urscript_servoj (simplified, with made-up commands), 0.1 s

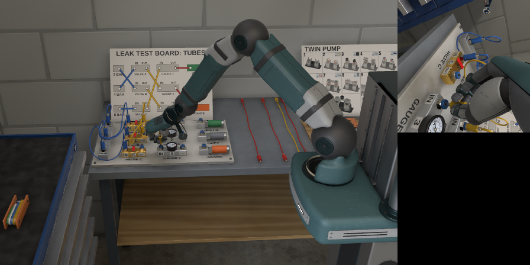R joints 42 47 100 -10 -43, 521 -437 881, -10 -46 -88, 99 -16 -3, 3, tips 14 35 124, 23 51 124, 5 56 124. Torso joints 661. Base. Camera 476 1037 1797, -5 -85 -52, -100 6 0
servoj([0.7391, 0.8149, 1.7429, -0.1812, -0.7516])
rq_move(246)
set_thumb([0.014, 0.035, 0.124])
set_index([0.023, 0.051, 0.124])
set_middle([0.005, 0.056, 0.124])
set_torso([0.661])
set_base([0.000, 0.000, 0.0000])

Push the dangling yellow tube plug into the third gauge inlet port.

servoj([0.7373, 0.8198, 1.7526, -0.1958, -0.7502])
rq_move(255)
set_thumb([0.013, 0.047, 0.120])
set_middle([0.005, 0.047, 0.120])
